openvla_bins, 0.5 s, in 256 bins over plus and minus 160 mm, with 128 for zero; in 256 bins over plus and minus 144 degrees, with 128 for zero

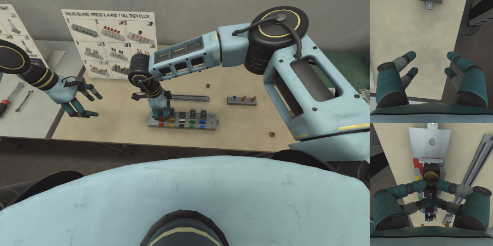R -85 -54 538, 15 39 91, 0 -92 40, 13, tips 19 -15 109, 19 14 107, -19 6 109, -19 -6 108. L -350 -65 467, 21 37 90, 7 92 -39, 58, tips 19 37 131, 19 -37 131, -19 -36 131, -19 37 131. Base. Camera 569, 0 -40 -92

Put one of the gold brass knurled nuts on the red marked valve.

121 139 123 128 143 163 0 128 128 128 128 129 129 128 129 128 128 127 128 128 128 128 128 128 128 133 128 128 128 128 128 128 128 128 128 128 128 128 128 128 128
